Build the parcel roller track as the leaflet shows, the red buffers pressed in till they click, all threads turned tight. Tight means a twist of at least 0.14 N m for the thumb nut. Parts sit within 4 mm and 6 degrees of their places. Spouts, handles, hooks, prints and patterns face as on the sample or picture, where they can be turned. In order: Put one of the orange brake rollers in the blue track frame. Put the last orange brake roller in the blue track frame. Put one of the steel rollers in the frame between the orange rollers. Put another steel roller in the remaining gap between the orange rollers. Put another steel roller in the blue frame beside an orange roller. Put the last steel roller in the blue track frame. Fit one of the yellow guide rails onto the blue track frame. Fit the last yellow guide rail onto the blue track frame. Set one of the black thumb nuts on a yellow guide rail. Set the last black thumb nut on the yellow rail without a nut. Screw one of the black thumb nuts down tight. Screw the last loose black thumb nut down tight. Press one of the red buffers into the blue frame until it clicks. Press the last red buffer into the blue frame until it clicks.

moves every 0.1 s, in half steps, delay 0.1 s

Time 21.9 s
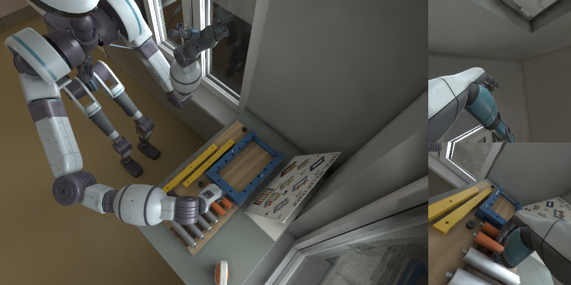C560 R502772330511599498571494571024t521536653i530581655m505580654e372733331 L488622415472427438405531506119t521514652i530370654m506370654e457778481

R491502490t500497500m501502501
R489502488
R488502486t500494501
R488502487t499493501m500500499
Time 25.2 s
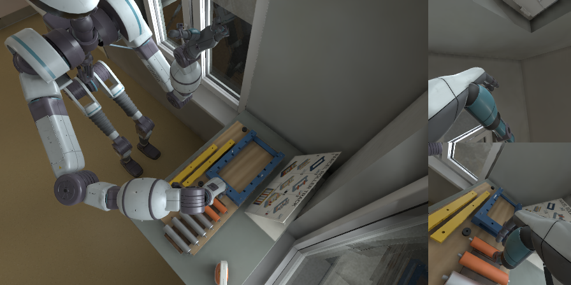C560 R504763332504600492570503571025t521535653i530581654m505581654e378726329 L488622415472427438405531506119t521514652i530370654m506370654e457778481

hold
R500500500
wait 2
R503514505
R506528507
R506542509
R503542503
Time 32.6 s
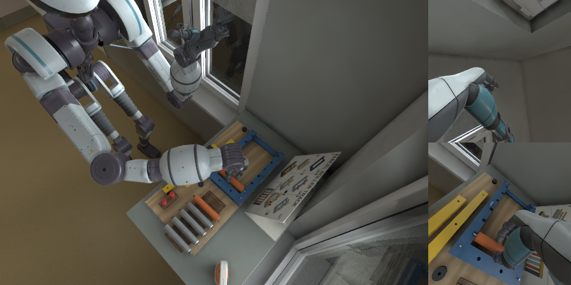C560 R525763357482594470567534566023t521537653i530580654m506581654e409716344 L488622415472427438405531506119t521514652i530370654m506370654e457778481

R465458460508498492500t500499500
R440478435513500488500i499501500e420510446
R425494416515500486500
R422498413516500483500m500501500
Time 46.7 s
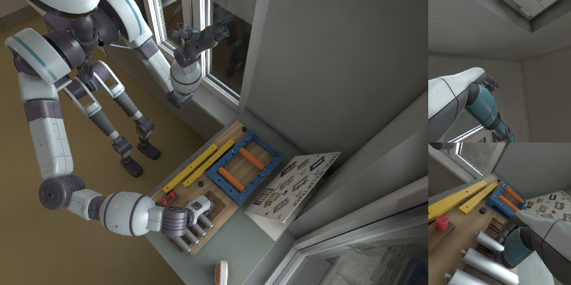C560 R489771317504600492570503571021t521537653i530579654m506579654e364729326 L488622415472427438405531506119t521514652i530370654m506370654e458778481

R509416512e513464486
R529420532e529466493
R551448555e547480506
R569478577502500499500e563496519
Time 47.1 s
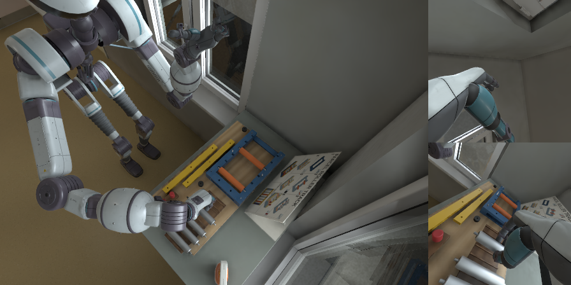C560 R493756321504600492570503571021t521537653i530579654m506579654e369722325 L487622415472427438405531506119t521514652i530370654m506370654e457778481

R579490581e566502524
R577496581e567504528
R575500584e568504530
R575496582501500498500e566500532
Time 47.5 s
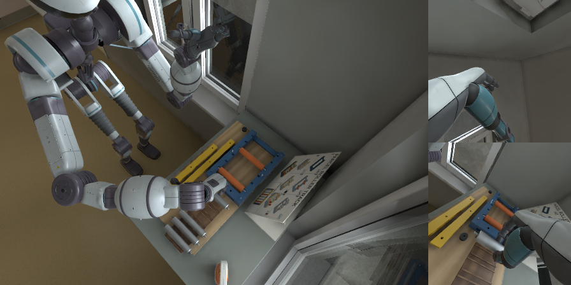C560 R506754335504600493570502571021t521537653i530579654m506579654e380723328 L488622415472427438405531506119t521514652i530370654m506370654e457778481

R575498584e567500536
R577498583e566500541
R577500583501502498500e569498542
R569504575e562498540
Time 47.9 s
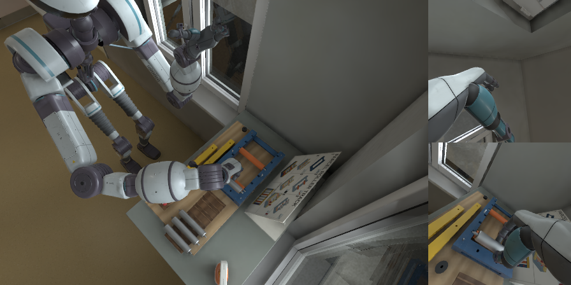C560 R522754352505600494570501571021t521537653i530579654m506579654e394722336 L488622415472427438405531506119t521514652i530370654m506370654e457778481

R557512562
R538522544
R521526524
R506526507
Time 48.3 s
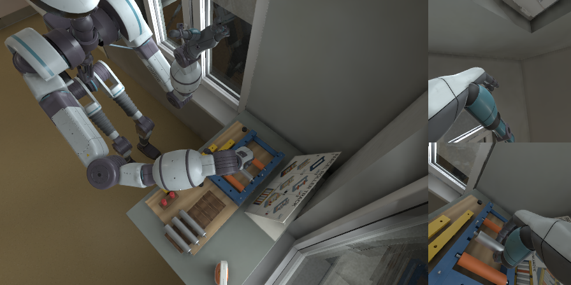C560 R534757365505600494571501571021t521537653i530579654m506579654e405723344 L488622415472427438405531506119t521514652i530370654m506370654e457778481

R500520500
R500512500
hold
hold
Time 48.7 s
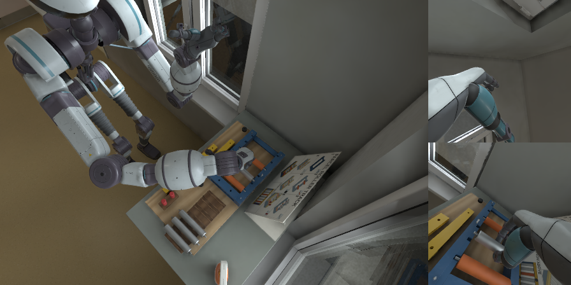C560 R535761366506600494571500571021t521537653i530579654m506579654e405725345 L488622415472427438405531506119t521514652i530370654m506370654e457778481

hold
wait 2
R498500500500494500500
R499504502502490501500
R501510504503484503500
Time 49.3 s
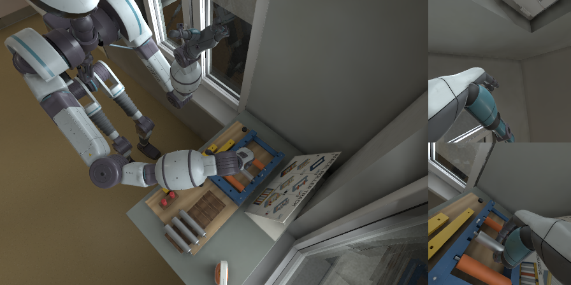C560 R534762366506600494569500572021t521537653i530579654m506579654e406725346 L488622415472427438405531506119t521514652i530370654m506370654e457778481

R501516506503480503500
R501520504503480503500
R501524504503486503500
R500524502500492502500
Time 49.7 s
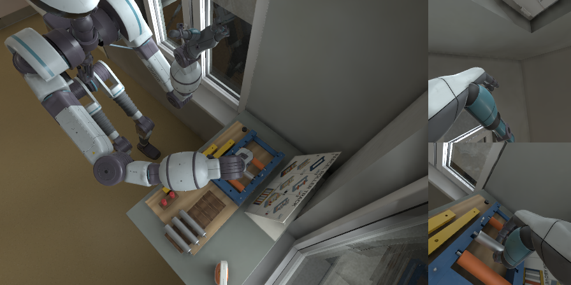C560 R535765367504600497560500580021t521537653i530579654m506579654e409724348 L488622415472427438405531506119t521514652i530370654m506370654e457778481

R498528500t501516496i500491498m501495498
R498528501t500513496i500493498
Rt501512497m500497499
hold
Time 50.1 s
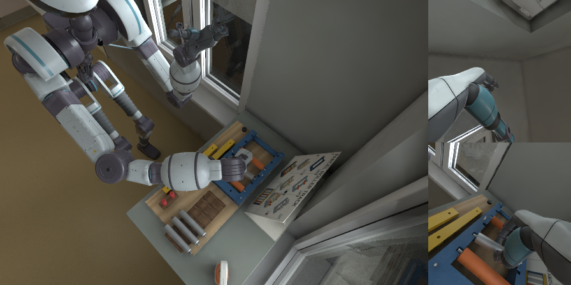C560 R535766368504600497558500582019t521538653i530577654m506577653e410725349 L487622415472427438405531506119t521514652i530370654m506370654e457778481

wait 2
R500512498
R500500498
R500486500
R500474500
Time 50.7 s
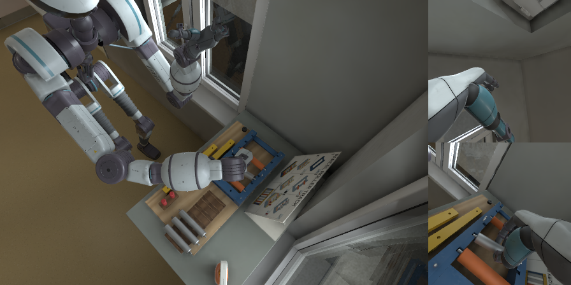C560 R535765367504600497557500582016t521540652i530576654m506577653e410724349 L488622415472427438405531506119t521514652i530370654m506370654e457778481

R500470498500504502500t501505499i500497500m500499500e496484491
R497478495502510501500t500497501i500502501e493488487
R496490491503516503500t500497501i500502501
R493496489503518503500t499493502i500504501m500502501
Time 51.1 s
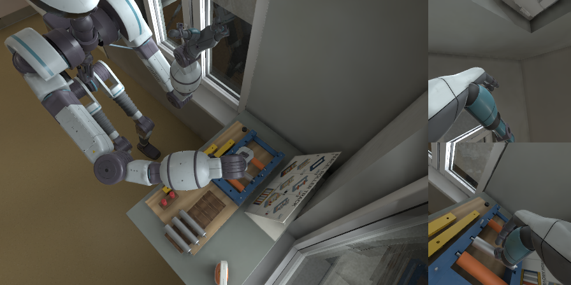C560 R534761367503600498561500579009t522545651i530573653m506576653e410722347 L488622415472427438405531506119t521514652i530370654m506370654e457778481

R496500493503512503500t499498502i500500501m500499501
Rt500501501i500498501m500497501
Rm500496500
Rt500505500i500495500m500495500
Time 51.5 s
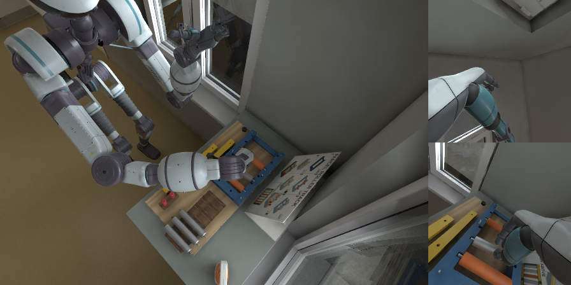C560 R534760366501600499567500575009t522544653i530572655m506574654e408722346 L488622415472427438405531506119t521514652i530370654m506370654e457778481

R500500500i500495500m500495500
Rt500503500i500495500m500495500
Rm500498500
Rt500495500i500506500m500505500
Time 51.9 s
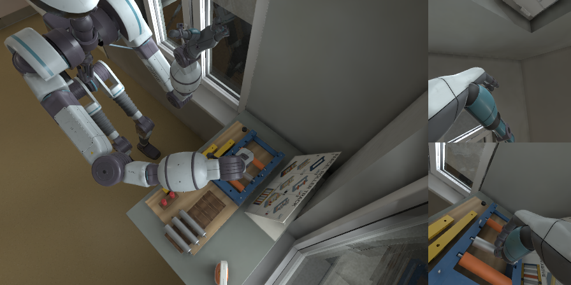C560 R533760366501600499566500575000t522547653i530567655m506568654e408722346 L488622415472427438405531506119t521514652i530370654m506370654e457778481

Rt500491500i500511500m500510500
Rt500488500i500513500m500512500
Rt500489500i500511500m500511500
Ri500507500
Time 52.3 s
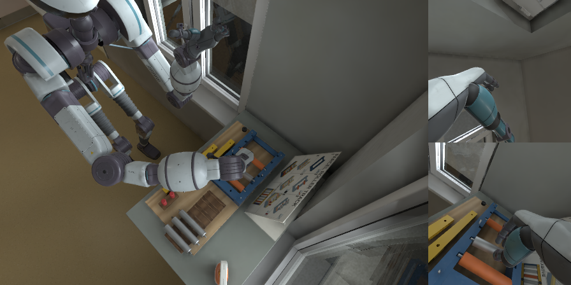C560 R534760366501600499566500575021t522537653i530578655m506579654e408722346 L488622415472427438405531506119t521514652i530370654m506370654e457778481

Rm500503500
hold
hold
R502504500500498500500
R504510501500494502500
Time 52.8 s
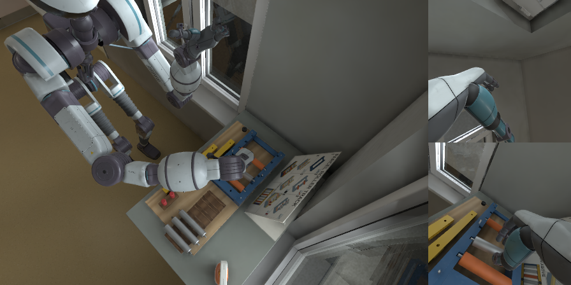C560 R534760366501600499566500575031t522532653i530584655m506584654e408722346 L488622415472427438405531506119t521514652i530370654m506370654e457778481

R504518501
R504526501
R500532500
R500530500
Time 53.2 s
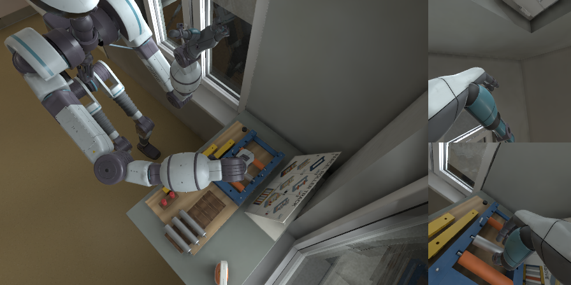C560 R534764366500600500564500577031t522532653i530584655m506584654e410723348 L488622415472427438405531506119t521514652i530370654m506370654e457778481

R500522498
hold
hold
hold
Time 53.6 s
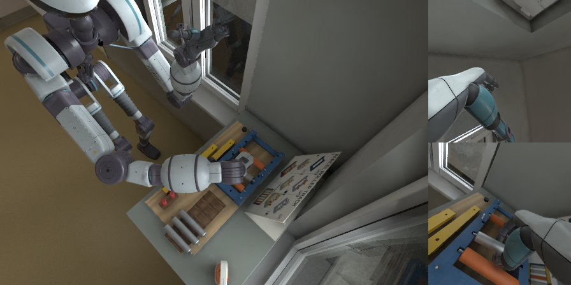C560 R534768366500600500564500576031t522532653i530584655m506584654e410725349 L488622415472427438405531506119t521514652i530370654m506370654e457778481

Rt500503500i500498500m500498500
Rt500505500i500495500m500495500
Rt500505500i500495500
Rt500501500i500495500m501500500
Rt500503499i500498499m500500499
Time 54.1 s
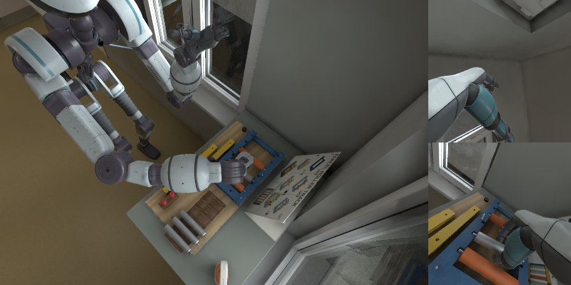C560 R534768366500600500564500576025t522535653i530580655m506581655e410725349 L488622415472427438405531506119t521514652i530370654m506370654e457778481

Rt501509498i500495498m500498499
Rt501515496i500492497m500495498
Rm500496499
Rm500496499
Ri500491498
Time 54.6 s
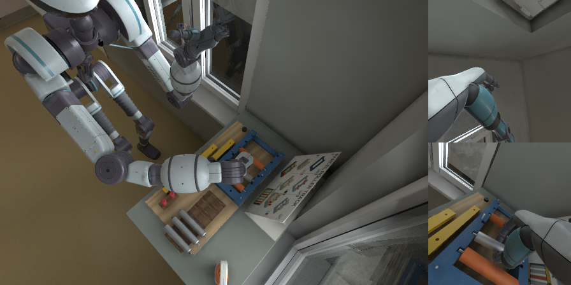C560 R534768366500600499564500576023t522537653i530580654m506581654e410725349 L488622415472427438405531506119t521514652i530370654m506370654e457778481

Rm500495499
hold
hold
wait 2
R498500499500504498500
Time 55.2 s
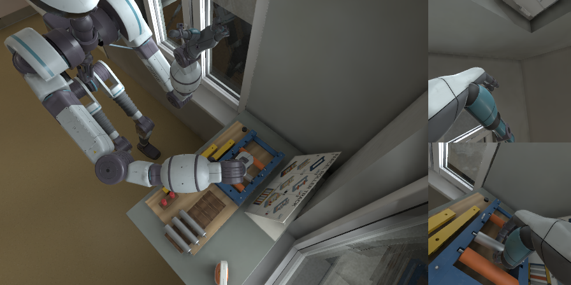C560 R534768366500600499564500576023t522537653i530580655m506581654e410725349 L488622415472427438405531506119t521514652i530370654m506370654e457778481

R495500497500508498500
R492500494502512500500
R494502493502512500500
R497504495503508503500
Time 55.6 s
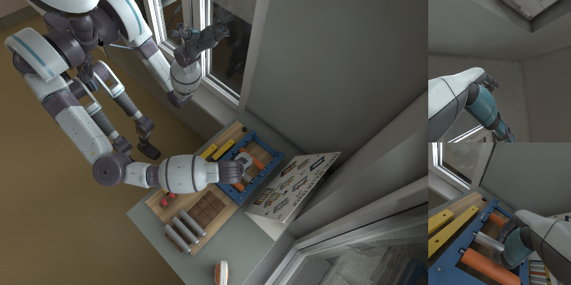C560 R533768365500600500569500572023t522537653i530580655m506581655e407726347 L488622415472427438405531506119t521514652i530370654m506370654e457778481

R500502498505504505500
R502502500505502505500
R502502500503500503500
hold
